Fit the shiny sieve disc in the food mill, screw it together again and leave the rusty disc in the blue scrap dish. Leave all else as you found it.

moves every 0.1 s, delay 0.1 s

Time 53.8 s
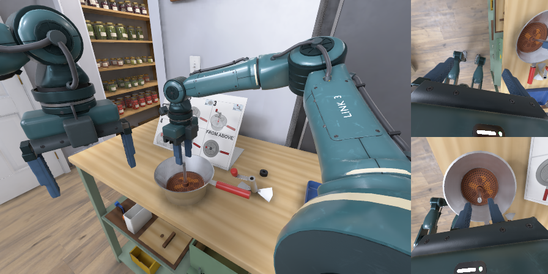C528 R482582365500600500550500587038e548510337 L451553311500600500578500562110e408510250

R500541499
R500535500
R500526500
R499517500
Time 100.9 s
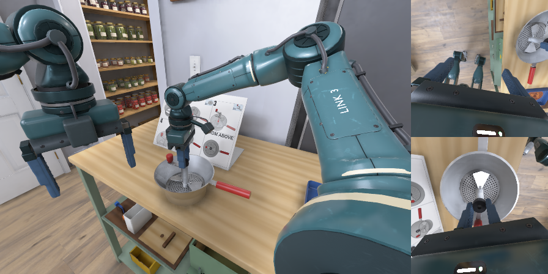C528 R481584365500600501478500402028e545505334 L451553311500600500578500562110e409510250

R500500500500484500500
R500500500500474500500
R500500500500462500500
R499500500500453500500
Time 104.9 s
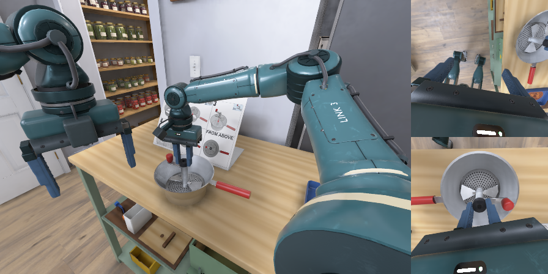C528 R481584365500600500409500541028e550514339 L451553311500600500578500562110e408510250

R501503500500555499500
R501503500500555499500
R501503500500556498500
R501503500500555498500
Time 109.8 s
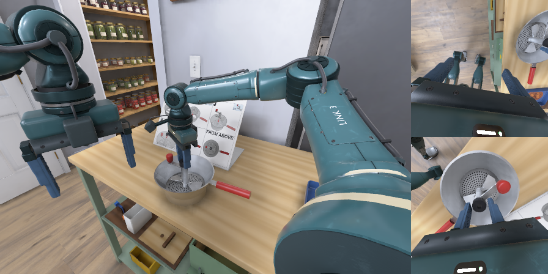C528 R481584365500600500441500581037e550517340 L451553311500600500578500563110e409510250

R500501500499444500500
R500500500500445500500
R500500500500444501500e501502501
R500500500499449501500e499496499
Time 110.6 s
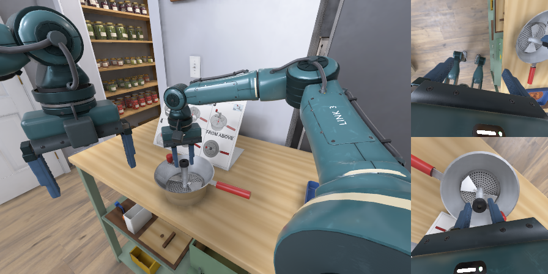C528 R481585365501600500404501473037e550517340 L451553311500600500578500562110e408511250

hold
R500500500500503500484
R500500500500506500500
R500500500500515500500
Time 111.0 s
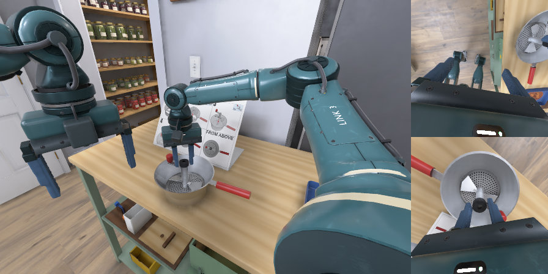C528 R482585365500600500403500475031e550517340 L451553311500600500578500562110e408511250

R500500500500526500500
R500500500500540500500
R500501500501550500500
R500502500501555499490
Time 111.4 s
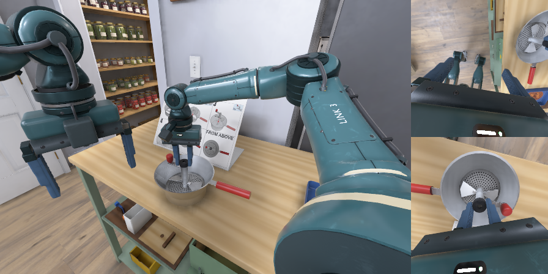C528 R481585365500600500402500520029e550516339 L451553311500600500578500562110e408511250

R500502500500555499500
R500503500500556499500
R501503500500555499500
R501503500500556499500
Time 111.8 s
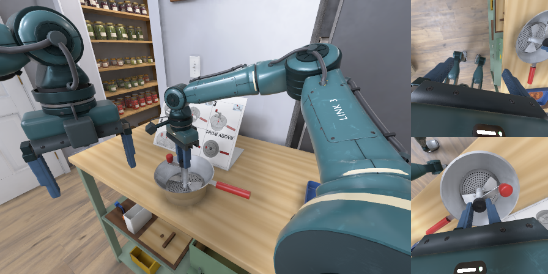C528 R481585365500600500447500585029e548512338 L451553311500600500578500562110e408511250

R501503500500555499500
R501503500500555499500
R501503500500556499500e497498499
R501503500500556499500
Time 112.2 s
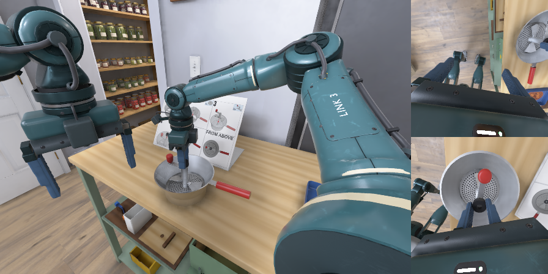C528 R481585366499600500524500597029e547508336 L451553311500600500578500562110e408511250

R501503500500556499500e499501500
R501503500500555498500e499501501
R501503500500555499500e500503502
R501503500500555499500e499501501
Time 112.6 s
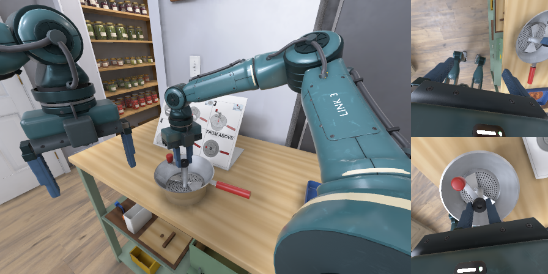C528 R481585365499600500587501549029e547508336 L451553311500600500578500562110e408511250

R501503500500555499500e499502501
R501503500500556499500e499501501
R501503500500556498500e497499500
R501502500500555498500e498501500
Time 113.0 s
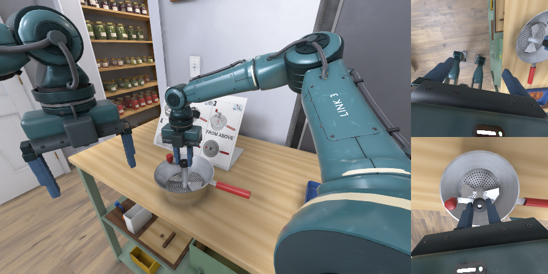C528 R481585366499600500596501470029e547508336 L451553311500600500578500562110e408511250

R500502500500555499500e498501500
R500501500500556499500e500502501
R500501500500556499500
R500500500500556499500
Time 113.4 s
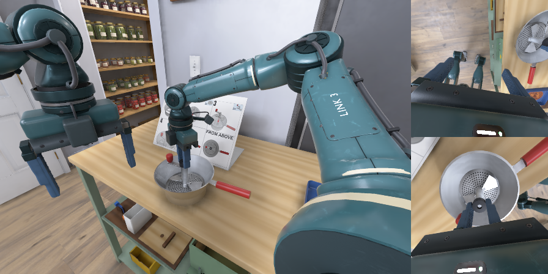C528 R481585365499600500545500411029e547508336 L451552311500600500578500562110e408510250

R500500500500552499500
R500500500500533499500
hold
hold
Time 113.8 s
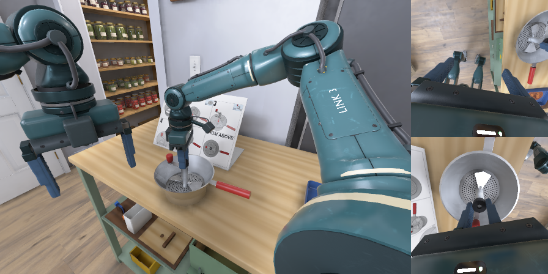C528 R481585365500600500487500401029e544504334 L451553311500600500578500562110e409510250

R500500500500500500500
hold
R500500500500500500510
R500500500500498500509
R500500500500494500500
R500500500499485500500
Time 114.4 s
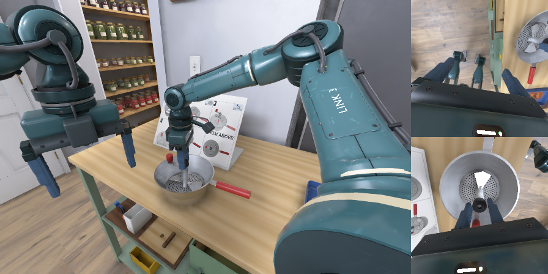C528 R481585365500600500487500401038e544504334 L451553311500600500578500562110e409510250

R500500500499474500500
R500500500500461500500
R500500500500452500500
R500500500499447500500
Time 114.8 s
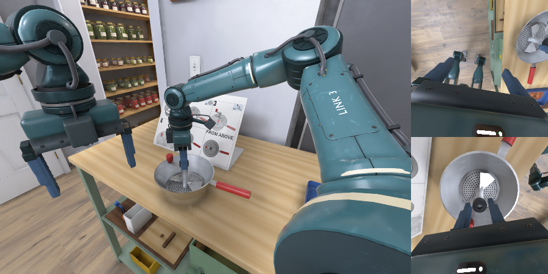C528 R481585365500600500523500403038e546507335 L451553311500600500578500562110e408510250

R500501500499447501500
R500500500499446501500
R500500500500446501500
R500500500500446500500
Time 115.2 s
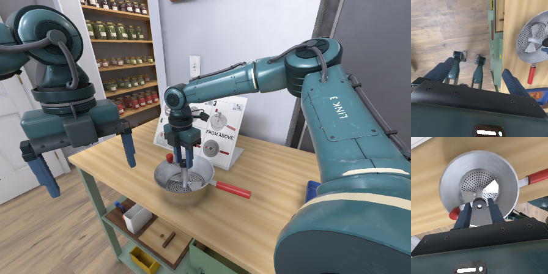C528 R481585365500600499585500447038e548511337 L451553311500600500578500562110e408510250

R500500499499447500500
R500500500499447500500e504511504
R500500500500447501500
R500501500500447501500
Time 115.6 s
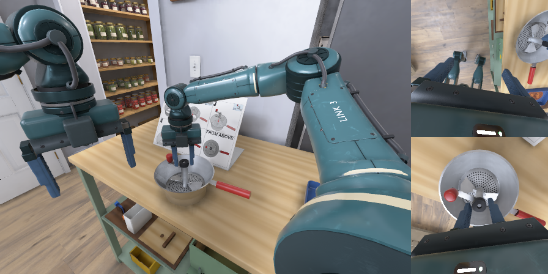C528 R481585365500600499597500523038e549514339 L451553311500600500578500563110e409510250

R500500500499447501500
R500500500499446500500
R500500500500447500500e499499500
R500500500500446500500
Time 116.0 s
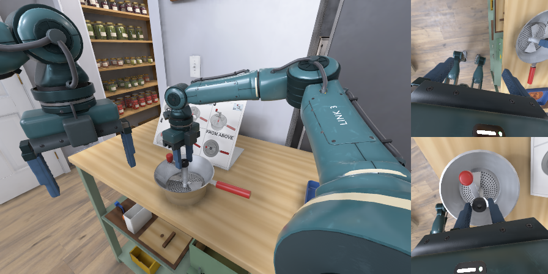C528 R482585365500600499554501584038e550517340 L451552311500600500578500562110e409510250

R499500500500446501500
R500500500499447501500e500500500
R500500500499446500500
R500500500500447500500
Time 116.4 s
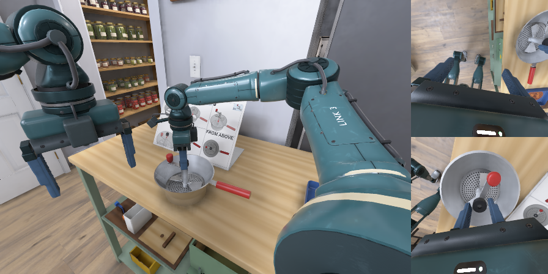C528 R482585365500600499478501598038e550517340 L451553311500600500578500562110e409510250

R500501500500447501500
R500500500500447501500e500497499
R500500500500446501500
R499499500500446501500
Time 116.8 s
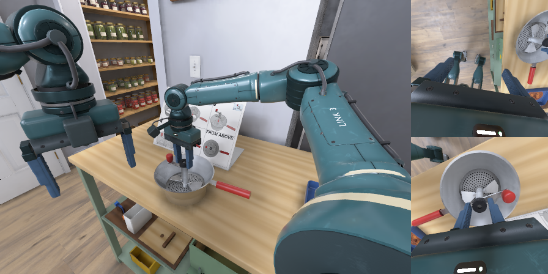C528 R482585365500600500416500554038e550518340 L451553311500600500578500562110e408510250

R500501500499447500500e499500500
R501500500499447500500e498496499
R500499500500449501500
R500500500500468501500
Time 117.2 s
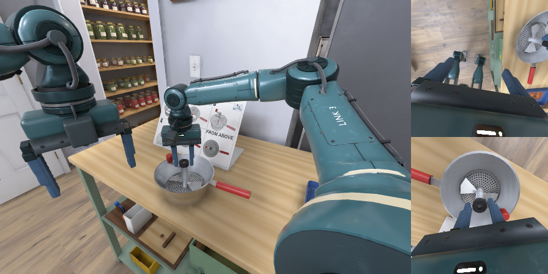C528 R482585365500600499402500479038e550517340 L451553311500600500578500562110e408510250

R500501500500488500500
hold
hold
R500500500500500500483
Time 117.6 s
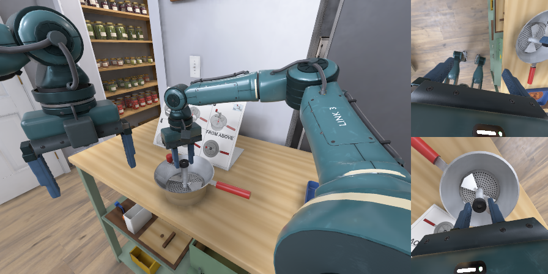C528 R481585365500600500412500452038e551518340 L451553311500600500578500562110e408511250

hold
hold
hold
R500502500
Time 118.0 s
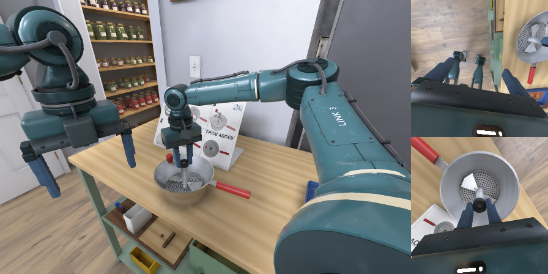C528 R481585365500600500412500452029e550518340 L451553311500600500578500562110e408511250

R500505500
R500507500500500500490
R500508500
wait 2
R500508500499503500500
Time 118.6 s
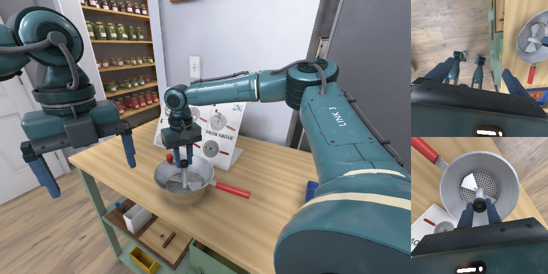C528 R481585366500600500412500452028e550518340 L451553311500600501578500562110e408511251

R500508500500520500500
R500507500500538499500
R500507500500547499500
R500507500500549499500
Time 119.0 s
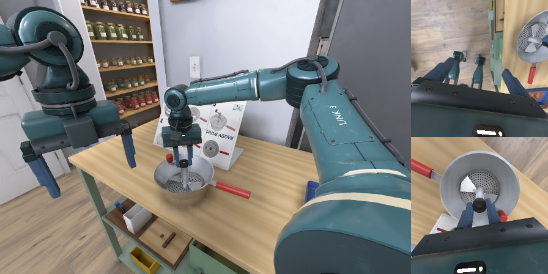C528 R481585366500600500401500486028e550517340 L451553311500600500578500562110e408511251

R500507500500550499500
R501508500500550499500
R501508500500549499500
R501507500500549499500
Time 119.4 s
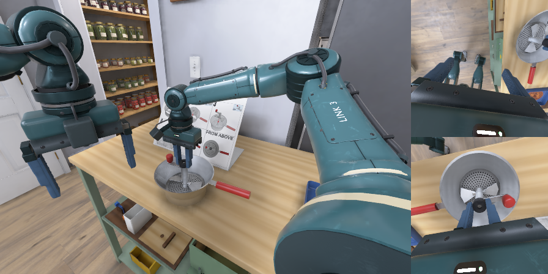C528 R481585366500600500415499553028e549514339 L451553311500600500578500562110e408511251

R501508500500549499500
R501508500500549499500
R501508500500549499500
R501508500500550499500
